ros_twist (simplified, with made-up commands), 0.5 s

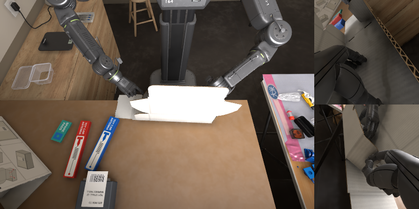R 442 -228 866, 3 19 -98, 55 82 18, 0, tips 27 66 80, 25 90 103, 4 33 54, -8 32 49, -19 32 45. L 507 24 843, 1 -1 -100, -12 99 -1, 81, tips 13 10 103, 18 -88 105, 3 -92 104, -11 -90 102, -24 -88 86. Base. Camera 857 -87 1560, -45 -4 -89, -2 100 -3

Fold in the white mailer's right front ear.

right_twist: {linear: {x: -0.017, y: 0.111, z: -0.002}, angular: {x: 0.22, y: 0.60, z: 0.20}}
right_gripper: {position: 0.000}
right_thumb: {thumb_x: 0.000, thumb_y: 0.000, thumb_z: 0.000}
right_index: {index_x: 0.000, index_y: 0.003, index_z: -0.001}
right_middle: {middle_x: 0.000, middle_y: 0.000, middle_z: 0.000}
right_ring: {ring_x: 0.000, ring_y: 0.000, ring_z: 0.000}
right_little: {little_x: 0.000, little_y: 0.000, little_z: 0.000}
left_twist: {linear: {x: 0.000, y: 0.000, z: 0.000}, angular: {x: 0.00, y: 0.00, z: 0.00}}
left_gripper: {position: 0.073}
left_thumb: {thumb_x: 0.000, thumb_y: 0.000, thumb_z: 0.000}
left_index: {index_x: 0.000, index_y: 0.000, index_z: 0.000}
left_middle: {middle_x: 0.001, middle_y: 0.004, middle_z: 0.002}
left_ring: {ring_x: 0.000, ring_y: 0.000, ring_z: 0.000}
left_little: {little_x: 0.000, little_y: 0.000, little_z: 0.000}
cmd_vel: {linear: {x: 0.000, y: 0.000}, angular: {z: 0.000}}
